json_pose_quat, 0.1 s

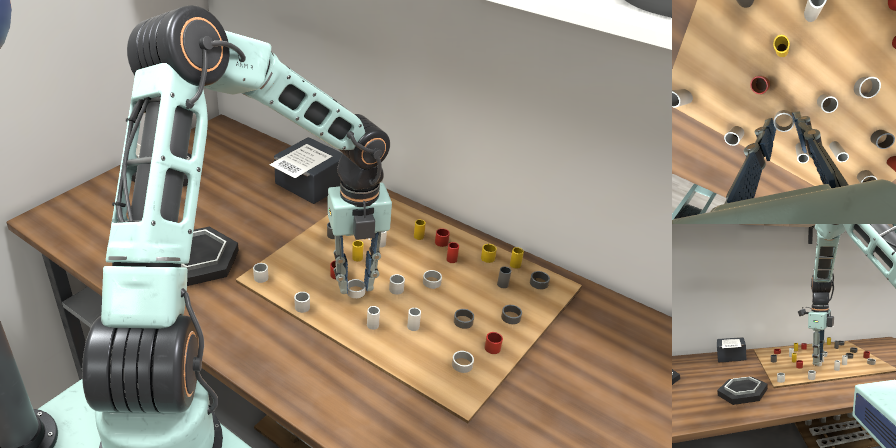R 510 77 53, 0 0 -100, 77 -63 0, 33. Base. Camera -261 -518 907, 61 51 -60, 65 -76 1
{"arm": {"position": [0.510, 0.077, 0.053], "rotation": [0.002, -0.904, -0.427, 0.000], "gripper": 0.033}, "base": [0.000, 0.000, 0.000]}

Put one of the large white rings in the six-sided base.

{"arm": {"position": [0.504, 0.099, 0.084], "rotation": [0.000, -0.881, -0.472, 0.001], "gripper": 0.029}}
